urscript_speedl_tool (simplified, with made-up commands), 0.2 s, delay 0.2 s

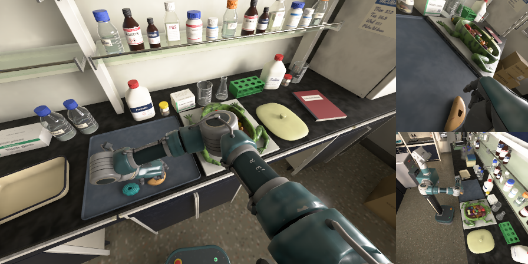R -171 564 259, 0 100 -1, 81 0 58, 64, tips 15 -7 124, 15 100 125, 6 44 74, -10 40 66, -21 40 60. Base. Head -5 49. Camera 605, 0 76 65, 100 0 0

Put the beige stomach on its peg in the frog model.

speedl(in_tool([-0.001, 0.000, 0.037, 0.00, 0.00, 0.00]), a=5)
rq_move(103)
set_thumb([0.005, 0.020, 0.005])
set_index([0.005, -0.021, 0.005])
set_middle([0.000, 0.000, 0.000])
set_ring([0.000, 0.000, 0.000])
set_little([0.000, 0.000, -0.005])
set_base([0.000, 0.000, 0.00])
set_head([0.00, 0.00])
